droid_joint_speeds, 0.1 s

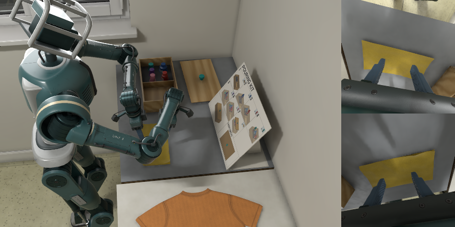R joints 61 14 -74 80 -108 98 69, 437 -24 97, -20 2 -98, -10 -99 0, 61. L joints 63 15 -91 114 51 -94 93, 331 -14 98, 19 -2 -98, 10 100 0, 60. Torso joints 461. Base. Camera 206 -1177 1421, 15 68 -72, 98 -20 1

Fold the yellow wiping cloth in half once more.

[-0.16, -0.03, -0.09, -0.13, -0.13, -0.21, 0.00, 0.45, -0.13, 0.02, -0.14, -0.26, -0.19, 0.28, -0.21, 0.45, 0.001, 0.000, 0.000, 0.00]
